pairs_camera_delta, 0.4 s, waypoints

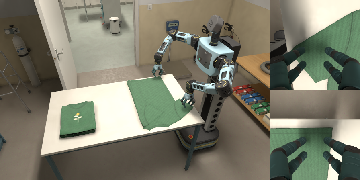R 238 -162 2038, 1 78 62, 97 -16 18, 36, tips 18 -26 131, 19 26 131, -19 26 131, -19 -26 131. L 456 126 1669, 1 79 62, -97 15 -18, 40, tips 18 28 131, 19 -28 131, -19 -28 131, -19 28 131. Base. Camera 1215, -2 -78 -63

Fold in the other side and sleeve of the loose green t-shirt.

R: position x=+16 y=+14 z=+16 rotation rx=+0.0 ry=+0.1 rz=-0.1 grip=+1 thumb thumb_x=+0 thumb_y=+0 thumb_z=+0 index index_x=+0 index_y=+0 index_z=+0 middle middle_x=+0 middle_y=+0 middle_z=+0 ring ring_x=+0 ring_y=+0 ring_z=+0 | L: position x=+26 y=+8 z=+28 rotation rx=+0.4 ry=+0.3 rz=-0.4 grip=-1 thumb thumb_x=+0 thumb_y=+0 thumb_z=+0 index index_x=+0 index_y=+0 index_z=+0 middle middle_x=+0 middle_y=+0 middle_z=+0 ring ring_x=+0 ring_y=+0 ring_z=+0
